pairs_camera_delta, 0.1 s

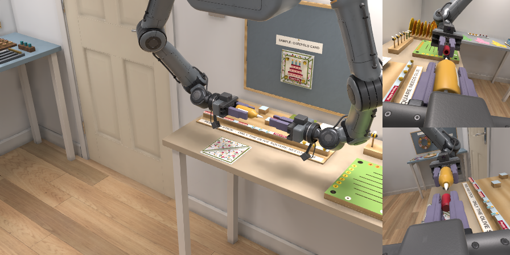R 285 -22 1670, -77 -28 57, 63 -40 66, 15. L 199 -52 1733, 77 28 -57, -63 40 -66, 35. Base. Camera 963, -4 -87 -48

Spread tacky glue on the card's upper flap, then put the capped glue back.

R: position x=+0 y=+0 z=+0 grip=-15 | L: position x=+6 y=+1 z=-5 grip=-10 | base forward=+0 left=+0 turn_left=+0.0
